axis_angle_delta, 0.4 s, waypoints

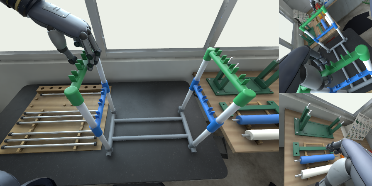R 381 -440 343, 0 0 -100, 88 -48 0, 96, tips 15 -12 123, 21 106 124, 4 106 125, -13 107 122, -28 104 102. L 377 181 424, -1 -2 -100, -14 99 -2, 14, tips 15 -32 124, 24 -61 126, 6 -61 125, -10 -43 56, -22 -42 51. Base. Head 6 49. Camera 128 8 609, 66 6 -75, 10 -100 0

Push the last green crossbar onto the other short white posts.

right position: 0.0 0.0 0.0
left position: 0.0 -0.1 -0.6; gripper: 0.0; thumb: 0.1 -1.4 -0.4; index: -0.1 0.8 -0.2; middle: 0.0 0.7 -0.3; ring: 0.0 0.1 0.1; little: 0.1 0.1 0.1
base: 0.0 0.0 0.0
head: 0.1 0.0
